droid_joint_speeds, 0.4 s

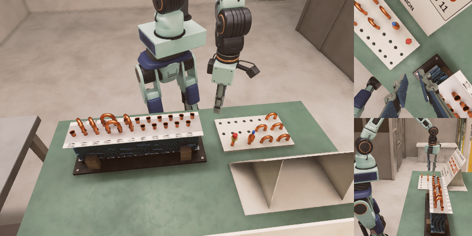R joints -7 30 -17 105 12 47 121, 506 -55 207, -1 0 -100, 68 -73 -1, 27. Torso joints 431. Base. Camera 909 -430 713, -60 32 -73, 48 88 -1

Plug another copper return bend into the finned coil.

[-0.20, 0.30, 0.26, -0.18, -0.10, -0.15, -0.01, 0.81, -0.001, 0.000, 0.000, 0.000]
